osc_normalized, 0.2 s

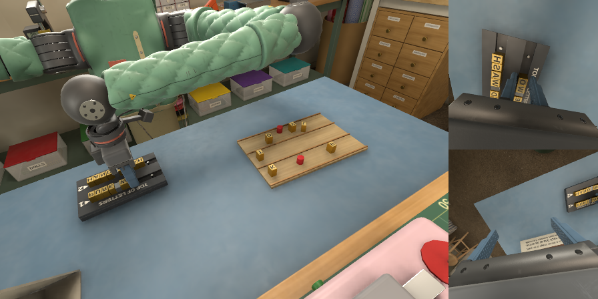R 632 -409 273, 0 0 -100, 0 100 0, 110. L 680 -66 41, -1 1 -100, 99 12 0, 26. Camera 1119 37 442, -72 22 -66, 36 93 -8

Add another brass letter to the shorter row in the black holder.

[0.000, 0.000, 0.000, 0.000, 0.000, 0.000, -1.00, -0.002, 0.012, 0.087, 0.000, 0.000, 0.000, 0.52]
